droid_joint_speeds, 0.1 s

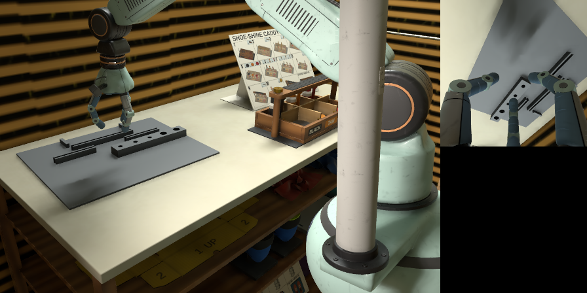R joints -16 42 70 -3 57 17, 591 171 136, 5 1 -100, 100 1 5, 57, tips 0 -37 146, 32 18 146, -31 18 146. Torso joints 271. Base. Camera -281 665 527, 64 -64 -43, -70 -71 2

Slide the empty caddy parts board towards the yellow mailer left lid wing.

[-0.30, -0.39, 0.74, -0.08, -0.33, 0.36, 0.58, 0.000, -0.010, 0.010, 0.000, 0.000, 0.000, 0.003, 0.011, 0.009, 0.000, 0.000, 0.000, 0.00]
